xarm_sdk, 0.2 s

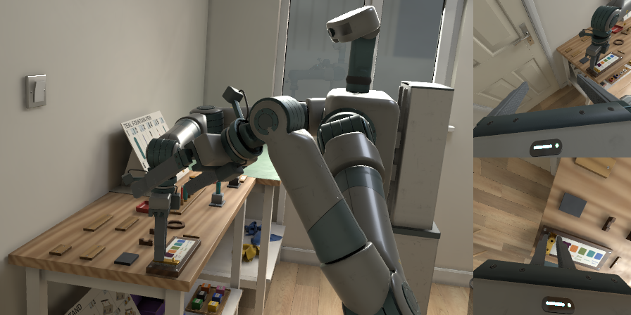R 500 227 824, 0 0 -100, 21 -98 0, 23. L 392 522 1087, 76 -26 -59, -43 -89 -15, 128. Base. Camera 113 1365 1349, 18 -96 -22, -98 -19 7
right.set_servo_cartesian([499.9, 227.4, 823.6, 179.8, 0.1, 12.0])
right.set_gripper_position(151)
left.set_servo_cartesian([391.5, 521.7, 1087.4, -165.5, -52.1, -37.1])
left.set_gripper_position(850)
base.move(0.0, 0.0, 0.0)

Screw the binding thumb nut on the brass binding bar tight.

right.set_servo_cartesian([499.9, 228.1, 823.6, 180.1, 0.2, 45.0])
right.set_gripper_position(147)
left.set_servo_cartesian([391.4, 521.9, 1087.4, -165.4, -52.1, -37.2])
base.move(-0.2, 0.2, 0.0)
